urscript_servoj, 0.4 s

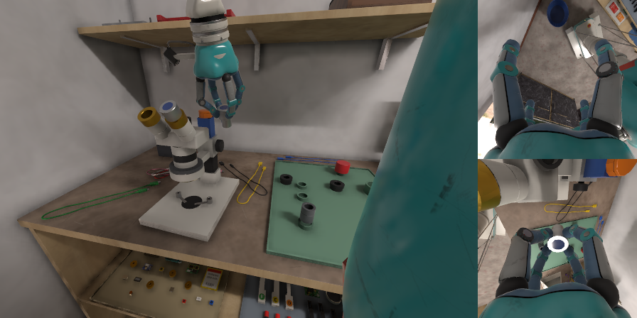R joints 102 81 -99 125 -92 87 -4, 397 -367 285, 12 -33 -93, -41 -88 26, 26, tips 0 -19 123, 20 0 123, 0 21 122, -19 0 123. L joints 99 76 -57 103 -60 116 -16, 374 302 486, -5 1 -100, 28 -96 -2, 126, tips 0 73 123, 73 0 123, 0 -73 123, -73 0 123. Torso joints 534. Base. Head -53 24. Camera 132 -74 342, 55 -73 -41, -80 -61 0
servoj([1.7832, 1.4080, -1.7317, 2.1814, -1.6127, 1.5151, -0.0773]) # right
rq_move(202) # right
set_thumb([0.000, -0.019, 0.123]) # right
set_index([0.020, 0.000, 0.123]) # right
set_middle([0.000, 0.021, 0.122]) # right
set_ring([-0.019, 0.000, 0.123]) # right
servoj([1.7258, 1.3195, -0.9899, 1.7919, -1.0474, 2.0182, -0.2738]) # left
rq_move(0) # left
set_thumb([0.000, 0.073, 0.123]) # left
set_index([0.073, 0.000, 0.123]) # left
set_middle([0.000, -0.073, 0.123]) # left
set_ring([-0.073, 0.000, 0.123]) # left
set_torso([0.534])
set_base([0.000, 0.000, 0.0000])
set_head([-0.9193, 0.4201])

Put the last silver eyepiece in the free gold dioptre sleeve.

servoj([1.9246, 1.0316, -1.7044, 1.9152, -1.5355, 1.6802, 0.0259]) # right
rq_move(232) # right
set_thumb([0.000, -0.005, 0.116]) # right
set_index([-0.001, 0.000, 0.113]) # right
set_middle([0.000, 0.002, 0.113]) # right
set_ring([0.001, 0.000, 0.113]) # right
servoj([1.7255, 1.3201, -0.9897, 1.7913, -1.0468, 2.0183, -0.2747]) # left
set_base([0.000, 0.000, 0.0002])
